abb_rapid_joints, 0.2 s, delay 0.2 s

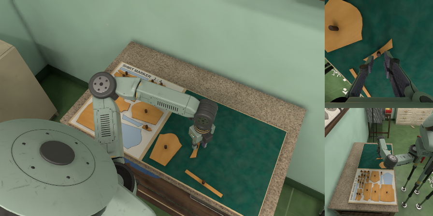R joints -51 110 81 126 69 86 -143, 589 -97 63, 0 0 -100, 92 -38 0, 28. Torso joints 618. Base. Camera 136 -262 1042, 44 34 -84, 59 -81 -2
MoveAbsJ [-51.5,109.8,81.0,125.6,68.8,85.6,-142.5], vmax, fine, tool0;
g_MoveTo 27.9;
Set_torso [617.7];
Set_base [0.0,0.0,0.0];

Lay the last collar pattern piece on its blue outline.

MoveAbsJ [-51.3,108.8,83.5,126.6,71.1,83.9,-143.0], vmax, fine, tool0;
Set_base [0.0,0.1,0.0];
